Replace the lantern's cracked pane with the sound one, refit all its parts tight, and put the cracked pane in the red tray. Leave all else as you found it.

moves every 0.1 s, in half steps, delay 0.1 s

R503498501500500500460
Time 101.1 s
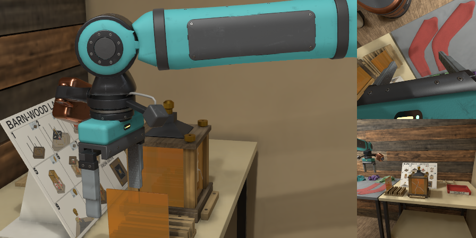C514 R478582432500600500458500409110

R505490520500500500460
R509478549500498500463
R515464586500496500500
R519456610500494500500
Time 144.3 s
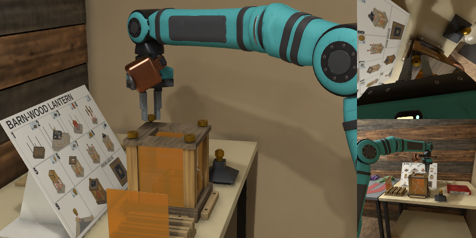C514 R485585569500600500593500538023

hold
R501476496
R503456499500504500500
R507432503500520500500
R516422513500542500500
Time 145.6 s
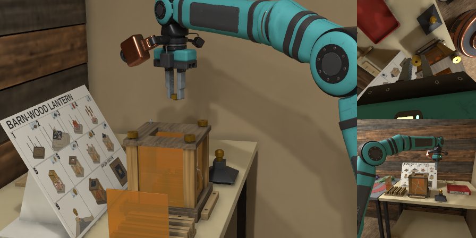C514 R502578590500600500573500432023

R530628530501622501500
R522632521502624501500
R516632515502624501500
R512634511502624500500
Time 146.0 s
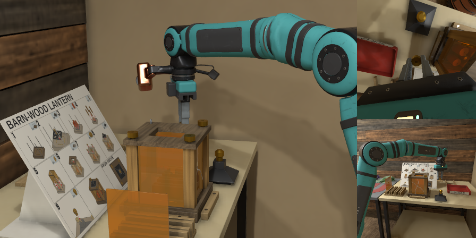C514 R507600595500600499511499401023

R508632506502620500500
R507626503502614500500
R504606501502590499500
R502586499502564499500
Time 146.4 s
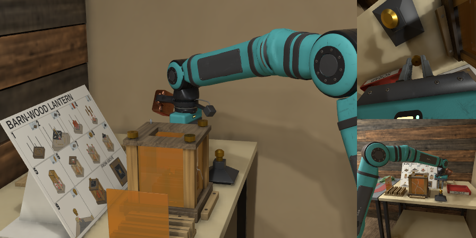C514 R508624597500600500441500420023

R500562497500534500500
R500544497
R503526497500504500500
R501510499
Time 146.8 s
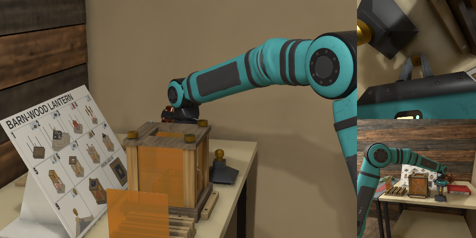C514 R508634597500600500429500429023

hold
hold
R500498497500500500515
hold
hold
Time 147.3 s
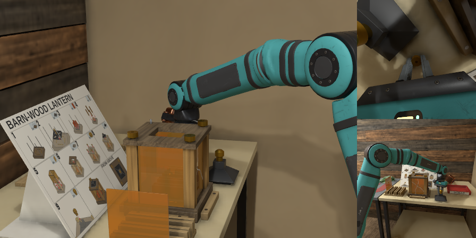C514 R509634597500600500429500429027

hold
R501482499
R501460499
R501426496
